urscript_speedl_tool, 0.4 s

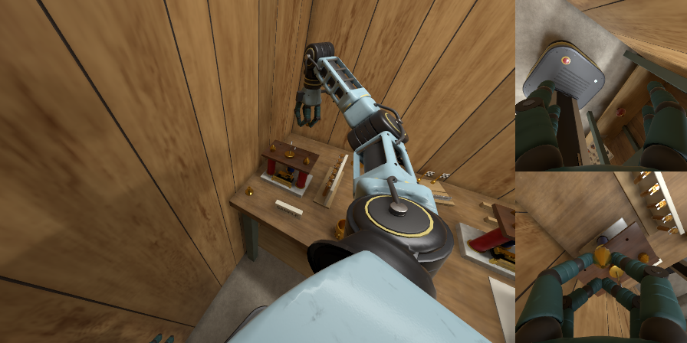R 184 340 612, 0 100 0, 34 0 -94, 18, tips 18 -16 130, 19 18 131, -19 7 128, -19 -5 127. L -254 665 -57, 21 92 33, 4 -34 94, 112, tips 19 66 131, 19 -66 131, -19 -66 131, -19 66 131. Base. Head -42 45. Camera 1375, 0 71 71, 100 0 0

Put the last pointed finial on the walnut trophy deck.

speedl(in_tool([-0.019, -0.014, 0.028, -0.01, 0.00, 0.89]), a=5) # right
rq_move(248) # right
set_thumb([0.000, 0.000, 0.000]) # right
set_index([0.000, -0.001, -0.003]) # right
set_middle([0.000, 0.000, 0.000]) # right
set_ring([0.000, 0.000, 0.000]) # right
speedl(in_tool([0.000, 0.000, 0.000, 0.00, 0.00, 0.00]), a=5) # left
rq_move(0) # left
set_thumb([0.000, 0.000, 0.000]) # left
set_index([0.000, 0.000, 0.000]) # left
set_middle([0.000, 0.000, 0.000]) # left
set_ring([0.000, 0.000, 0.000]) # left
set_base([0.000, 0.000, 0.000])
set_head([0.00, 0.00])
